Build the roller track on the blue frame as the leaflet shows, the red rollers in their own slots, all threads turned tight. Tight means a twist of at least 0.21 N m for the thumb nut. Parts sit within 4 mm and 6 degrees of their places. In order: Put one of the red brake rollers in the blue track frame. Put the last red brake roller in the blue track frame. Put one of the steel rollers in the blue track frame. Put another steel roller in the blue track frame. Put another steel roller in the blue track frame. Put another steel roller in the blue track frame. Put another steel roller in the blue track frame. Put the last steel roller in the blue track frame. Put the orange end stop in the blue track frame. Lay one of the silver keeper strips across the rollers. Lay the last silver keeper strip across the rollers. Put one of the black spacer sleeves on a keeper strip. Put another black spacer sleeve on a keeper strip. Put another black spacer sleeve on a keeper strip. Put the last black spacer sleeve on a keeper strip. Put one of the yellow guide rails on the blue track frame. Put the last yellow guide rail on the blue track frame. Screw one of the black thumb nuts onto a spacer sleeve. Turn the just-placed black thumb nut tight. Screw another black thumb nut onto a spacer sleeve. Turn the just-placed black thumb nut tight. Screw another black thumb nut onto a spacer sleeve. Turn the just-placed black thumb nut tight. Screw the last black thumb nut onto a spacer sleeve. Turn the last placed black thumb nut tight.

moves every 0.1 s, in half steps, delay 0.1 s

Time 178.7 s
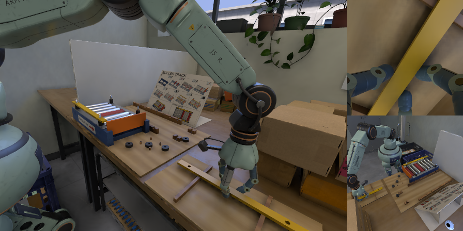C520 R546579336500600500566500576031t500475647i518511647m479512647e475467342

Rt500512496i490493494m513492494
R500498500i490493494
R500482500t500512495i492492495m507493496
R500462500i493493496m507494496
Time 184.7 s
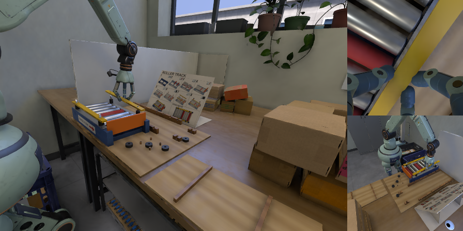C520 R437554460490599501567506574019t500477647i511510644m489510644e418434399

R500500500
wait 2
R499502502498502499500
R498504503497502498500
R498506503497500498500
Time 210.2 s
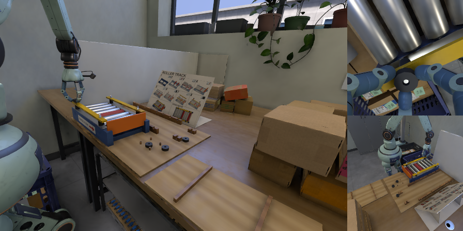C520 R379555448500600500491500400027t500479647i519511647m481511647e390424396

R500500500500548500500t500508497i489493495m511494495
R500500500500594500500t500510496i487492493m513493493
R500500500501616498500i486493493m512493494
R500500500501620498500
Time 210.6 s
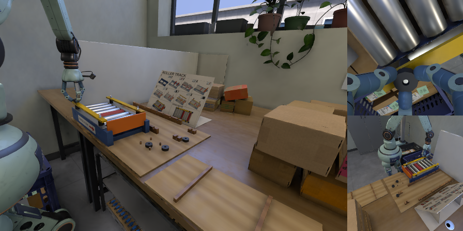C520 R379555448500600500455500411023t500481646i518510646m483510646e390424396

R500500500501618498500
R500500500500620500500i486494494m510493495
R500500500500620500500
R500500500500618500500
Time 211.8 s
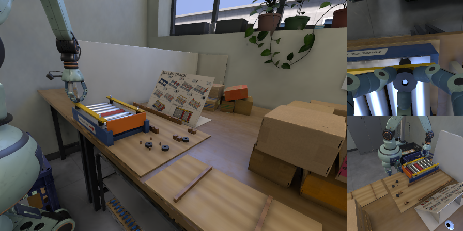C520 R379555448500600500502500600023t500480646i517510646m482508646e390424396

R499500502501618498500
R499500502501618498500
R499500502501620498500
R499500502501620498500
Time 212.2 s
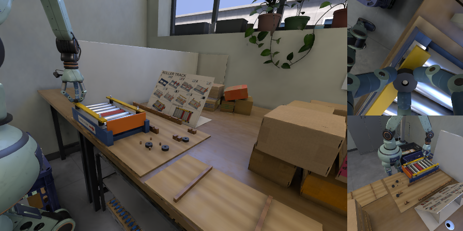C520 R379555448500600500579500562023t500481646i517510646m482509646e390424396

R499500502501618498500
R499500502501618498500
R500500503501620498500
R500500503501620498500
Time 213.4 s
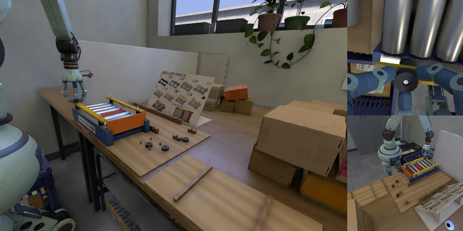C520 R379555448500600500545500410030t500478646i520512646m479512646e390424396

R500500500500492500500t500498500m499501500
R500500500500454500500t500498501m499501500
R500500500499412502500t500498501i501500500
R500500500499394502500i501500500
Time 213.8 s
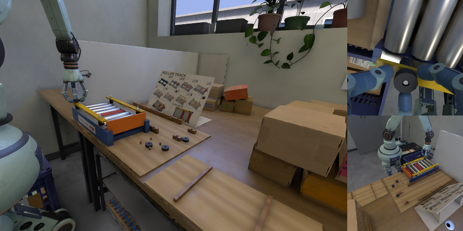C520 R379555448500600500572500431034t500475646i521513646m478513646e390424396

R500500500499390502500t500499500
R500500500500390503500
R500500500500390503500
R502500501500388500500
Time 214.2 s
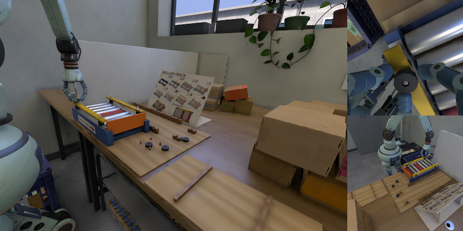C520 R379555448500600500600500506035t500474646i522513646m478513646e390424396

R500500500500390500500
R500500500499390502500
R500500500499390502500
R500500500499390502500
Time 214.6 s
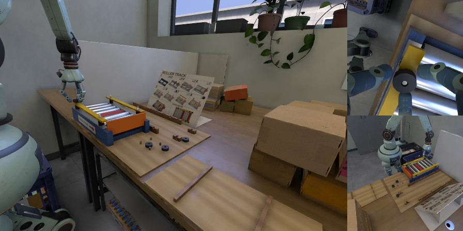C520 R379555448500600500562500578035t500474646i522513646m478513646e390424396

R500500500499390502500
R500500500500388500500
R500500500500390500500
R500500500499388502500
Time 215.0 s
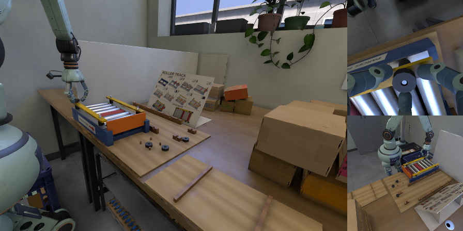C520 R379555448501600500484500599035t500474646i522513646m478513646e390424396

R500500500499388502500
R500500500499390502500
R500500500499390502500
R500500500500390500500
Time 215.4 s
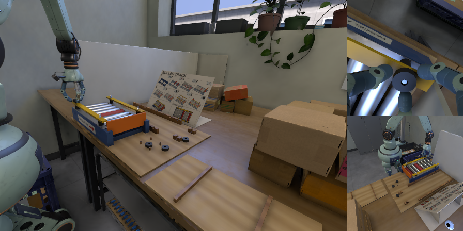C520 R379555448500600500416500555035t500474646i522513646m478513646e390424396

R500500500500388500500
R500500500499388502500
R500500500499390502500
R500500500500390500500
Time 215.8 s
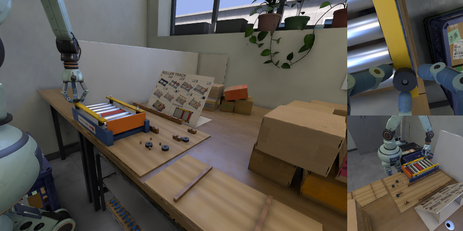C520 R379555448500600500403500474035t500474646i522513646m478513646e390424396

R500500500500388500500
R500500500499390502500
R500500500499390502500t500505500i496498500m504498500
R500500500499390502500
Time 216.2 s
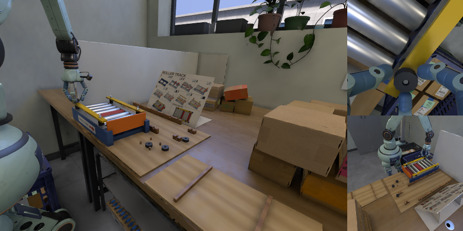C520 R379555448500600500454500411034t500475646i522513646m478513646e390424396

R500500500500396503500t500505500i496498500m504498500
R500500500502436501500t500501500i499499500m501499500
R500500500500490500500t500503499i495496498m504497498
R500500500500550500500t500507497i490493495m509495496
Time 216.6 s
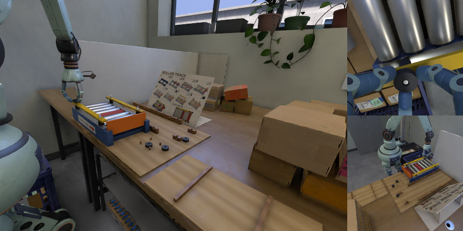C520 R379555448500600500498500400027t500479646i519512647m482511646e390424396

R500500500501594498500t500505498i493495497m507496497
R500500500501614498500t500505498i491496496m506495497
R500500500500618500500t500506497i490495495m507494496
R500500500500618500500t500507497i489495495m508493496
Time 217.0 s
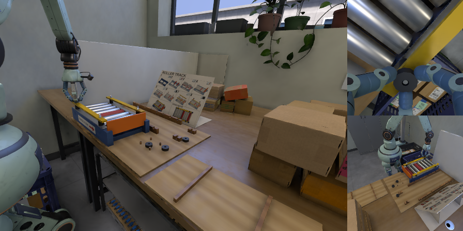C520 R379555448500600500428500431024t500480646i518510646m483510646e390424396

R500498500500620497500t500509496i488494494m510493495
R500498500500620497500i487494494
R500500500500618500500m510493495
R500498500500618500500
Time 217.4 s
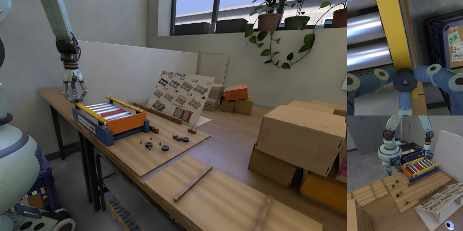C520 R379555448500600500401500513024t500480646i518510646m483510645e390424396

R500498500501618498500
R500500500501620498500
R500498500500620500500
R500498500500618500500
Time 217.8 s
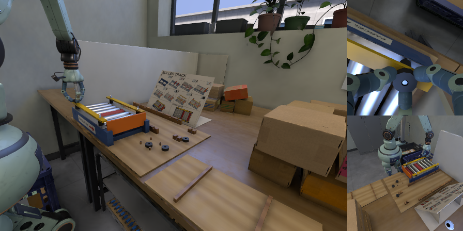C520 R379555448500600500448500585024t500480646i517510646m483510646e390424396

R500500500501618498500
R499498502501620498500
R499498502500620500500m510492495
R500500500500618500500
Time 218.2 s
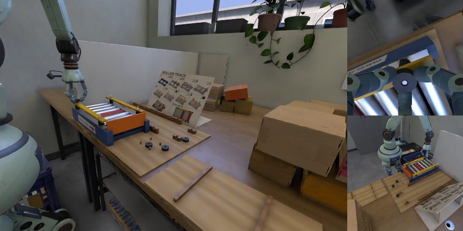C520 R379556448500600500534500594023t500480646i517510646m483509646e390424396

R500500500501618498500
R500498500501618498500
R499498502501620498500
R499500502500620500500
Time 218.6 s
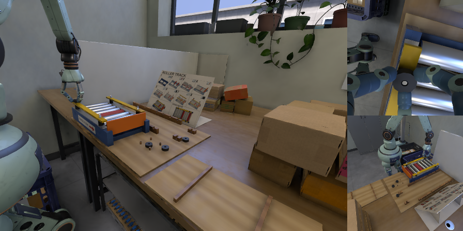C520 R380556448500600500594500533024t500480646i516511646m482509646e390424396

R499500502500620500500
R500498500501618498500
R500498500501620498500
R499500502501618498500
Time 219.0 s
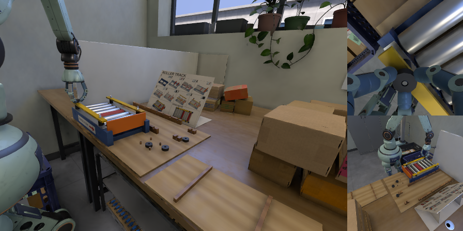C520 R380556448500600500590500457024t500480646i516511646m482509646e390424396

R499500502501612498500t500507497i492495496m509494495
R499498502500570500500t500502499i497498499m503498499
R499498502500526500500t500499500i501500500m499500500
Rt500496500i502501500m497501500
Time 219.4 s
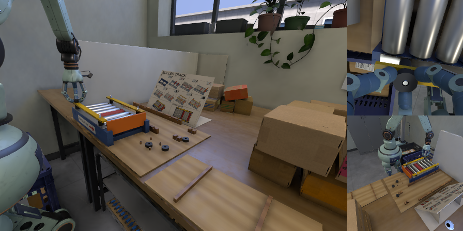C520 R379556448500600500545500411026t500480646i518512646m482511646e390424396

R500500500t500496500i502502500m497501500
R500500500500500500500
hold
R500500500500492500500t500499500i502500500m499501500
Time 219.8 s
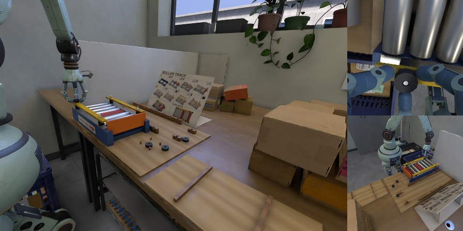C520 R379555448500600500545500411032t500476646i520513646m479512646e390424396

R500500500500452500500t500498501m499501500
R500500500500408500500i502500500m499501500
R500500500499390502500
R498500499499384502500i501500500m499500500
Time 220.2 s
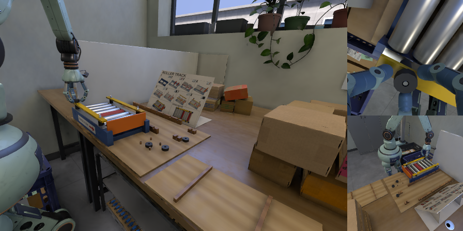C520 R379555448500600500586500449035t500474647i522513646m478513646e390424396

R500502500499384502500
R500500500500384500500
R500500500500386500500
R500500500499384502500
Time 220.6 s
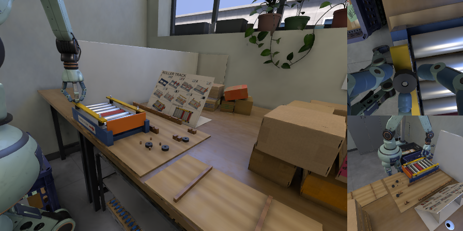C520 R379555448501600500595499533035t500474647i522513646m478513646e390424396

R500500500499384502500
R500500500499384502500
R500500500499384502500
R500500500499384502500
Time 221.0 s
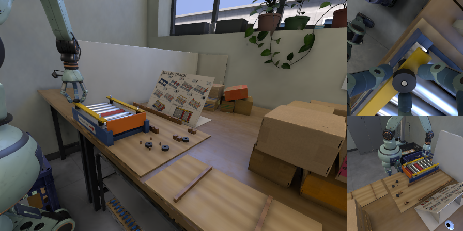C520 R379555448500600500535500594035t500474647i522513646m478513646e390424396

R500500500499386502500
R500500500499384502500
R500500500500386500500
R500500500500384500500
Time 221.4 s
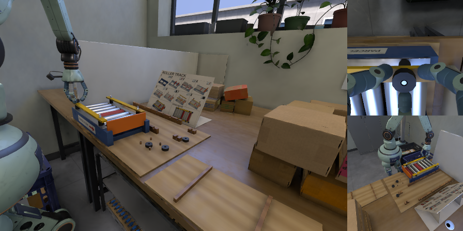C520 R379556448500600500452500588035t500474647i522513646m478513646e390424396

R500500500499384502500
R500500500499386502500
R500500500499384502500
R500500500500382500500
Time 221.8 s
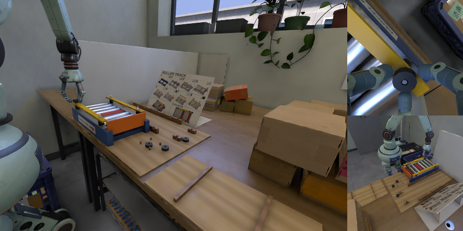C520 R379555448500600500402500520035t500474647i522513646m478513646e390424396

R500500500500384500500
R500500500499384502500
R500500500499384502500
R500500500499386502500t500506500i495497500m505498500
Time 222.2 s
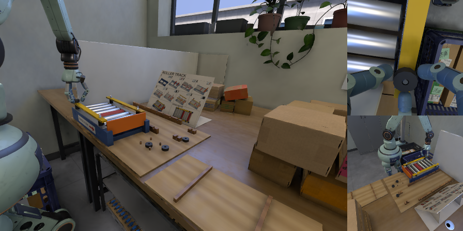C520 R379556448500600500422500437035t500474647i522513646m478513646e390424396

R500500500499384502500t500503499i498499499m502499499
R500500500502392501500t500507497i491495496m509495496
R500500500502434501500t500505500i496498500m504498500
Rt500503501i502500501m504498501
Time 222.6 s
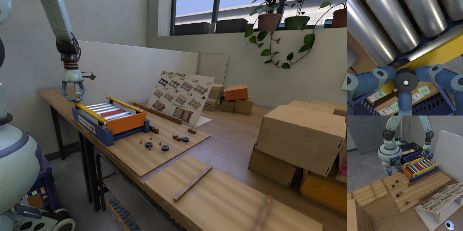C520 R379556448500600500480500402026t500479645i518512645m482510645e390424396

R500500500500502500500t500502499i497496498m503499499
R500502500500514500500t500508495i487490492m511494493
R500502500500550500500t500514491i479486487m518489488
R502500501500588500500t500509496i487491493m511493494
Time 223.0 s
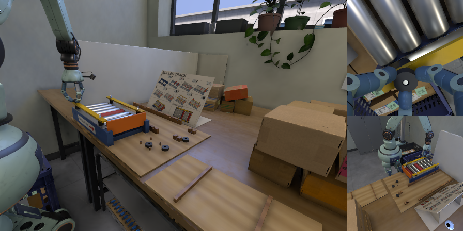C520 R379556448500600500474500403024t500481645i518511645m484510645e390424396

R502498501501604498500t500509496i486492493
R500498500500608497500t500511495i484491492m512491493
R500500500500610500500t500513494i482490490m515489491
R500500500500610500500i481490490
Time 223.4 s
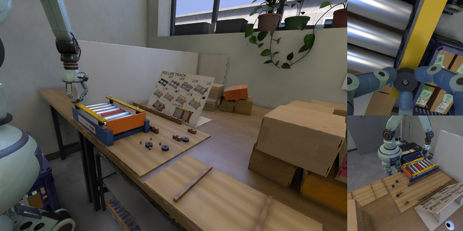C520 R379556448500600500409500459023t500481645i517511645m484510645e390424396

R500498500501608498500
R500498500501608498500i482490490
R500498500500610500500
R500500500500610500500
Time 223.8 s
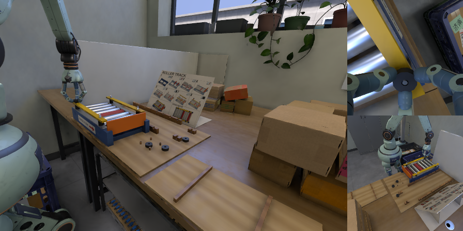C520 R379556448500600500408500539023t500480645i517511645m484509645e390424396

R500500500500608500500
R500498500500608500500
R500498500500610500500
R498500499501610498500
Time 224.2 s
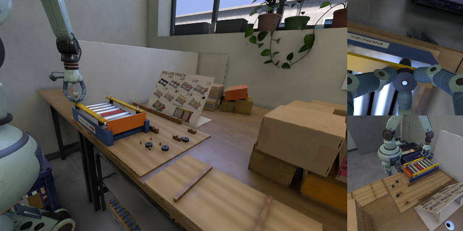C520 R380556448500600500456500590023t500480645i517511645m484509645e390424396

R498500499501608498500
R497498500500610500500
R499498502500610500500
R499500502501610498500
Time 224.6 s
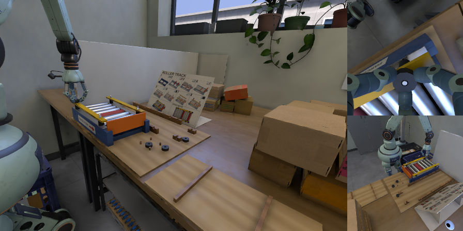C520 R380556448500600500545500589023t500480645i517510645m484510645e390424396

R497500500501610498500t500514493m515488490
R497498500500610500500
R499500502500610500500i481494490m513485490
R498500503501602498500
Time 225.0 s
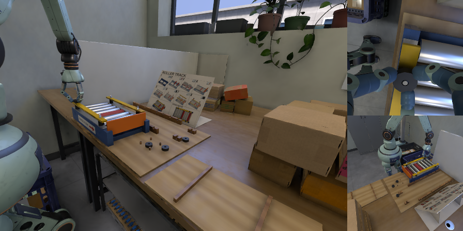C520 R380556448500600500596500528023t500480645i518507645m486513644e390424396

R498498503501566498500i479497491m511482491
hold
Ri478499490m510479490
hold
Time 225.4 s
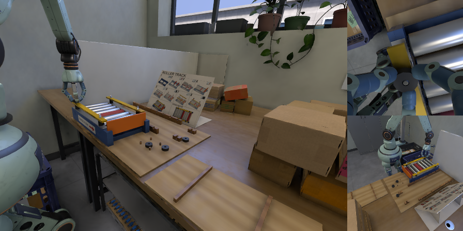C520 R379556448500600500600500501023t500481645i519507645m486514645e390424396

Rt500510496i484496493m510486493
R499500504500498500500t500504498i494500498m503495498
R499500504500496500500t500499500i501501500m499501500
Rt500497500i502502500m497501500
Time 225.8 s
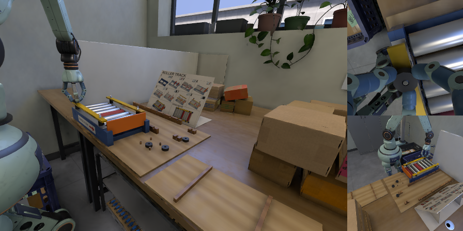C520 R379556448500600500600500502025t500479645i520507645m486515645e390424396

R499500502500498500500t500498500m498500500
R500500500
hold
R500496500
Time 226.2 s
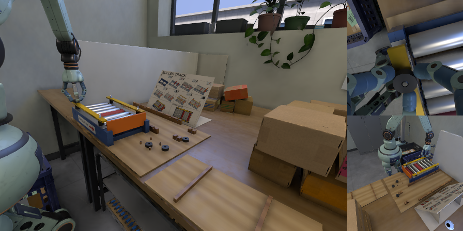C520 R379556448500600500600500503029t500477645i521508645m484516645e390424396

R501482498
R507470495t500498500i502501500m498500500
R536474480i502502500m497500500
R567484463500498500500t500496501i503504501m495500501
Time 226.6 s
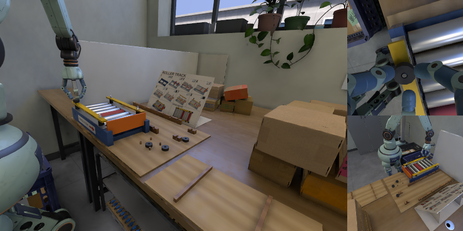C520 R383551446500600500600500503032t500476645i523509645m482516645e392421392

R587492454500486500500i502504501m495499501
R593498449500472500500t500497501i501504501m495499501
R595500447499460502500
R595500447500452500500
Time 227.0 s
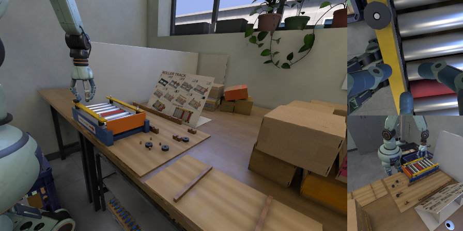C520 R402550435499600500598501522038t500473646i524513646m477514646e400417384

R595500447500448500500t500499500
R595500447498442499500
R595498447498438499500
R595498447498436499500
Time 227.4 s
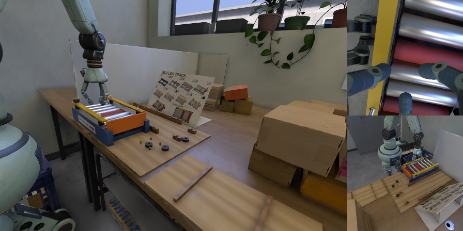C520 R423550423499600500580500561040t500472646i524514646m476514646e408415377

R595500447500434500500
R595500447500432500500
R596500448498430499500
R596500448500428497500
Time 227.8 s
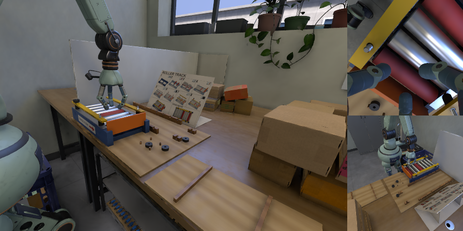C520 R444550412499600500540500592040t500472646i524514646m476514646e415415373

R596500448501430498500
R596500448500430500500
R596502448498432499500
R595506450498434499500
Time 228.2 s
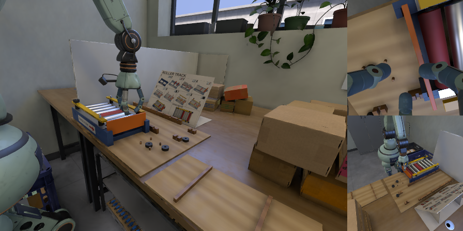C520 R464550400499600501489499599040t500472646i524514646m476514646e423417369

R587522454498436499500
R574544461500440497500
R548564474500446497500
R525574487501450498500
